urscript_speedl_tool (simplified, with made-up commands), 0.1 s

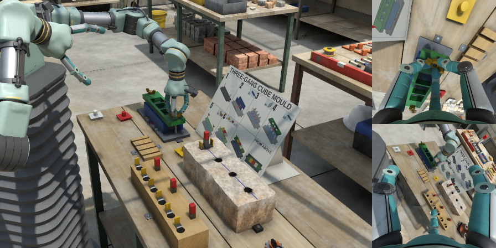R -280 364 1041, 38 58 72, 89 -2 -45, 142, tips 0 -82 147, 71 41 147, -71 41 147. L -36 725 1383, -3 100 -1, -21 -1 -98, 13, tips 0 16 146, 8 -10 145, -15 -3 145. Base. Camera 831, 0 49 87, 100 0 0

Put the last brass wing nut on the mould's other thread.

right: speedl(in_tool([0.000, 0.000, 0.000, 0.00, 0.00, 0.00]), a=5)
right: rq_move(0)
right: set_thumb([0.000, 0.000, 0.000])
right: set_index([0.000, 0.000, 0.000])
right: set_middle([0.000, 0.000, 0.000])
left: speedl(in_tool([0.000, 0.000, 0.000, 0.04, -0.02, 1.53]), a=5)
left: rq_move(255)
left: set_thumb([0.000, 0.005, 0.010])
left: set_index([0.000, 0.000, 0.000])
left: set_middle([0.000, 0.000, 0.000])
set_base([0.000, 0.000, 0.00])
